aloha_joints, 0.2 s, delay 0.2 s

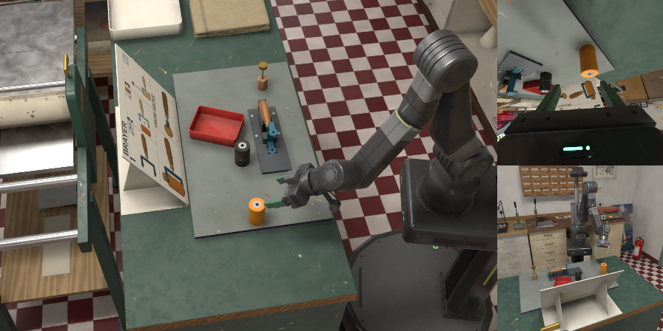R joints -27 30 117 -95 30 131, 544 131 138, 67 -21 -71, 31 95 0, 76. Torso joints 478. Base. Camera 534 1076 1492, 5 -60 -80, -99 -10 1
[-0.472, 0.531, 2.049, -1.656, 0.516, 2.289, 0.69, 0.478, 0.000, 0.000, 0.000]

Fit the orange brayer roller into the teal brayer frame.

[-0.497, 0.584, 2.034, -1.717, 0.500, 2.339, 0.69, 0.478, 0.000, 0.000, 0.000]
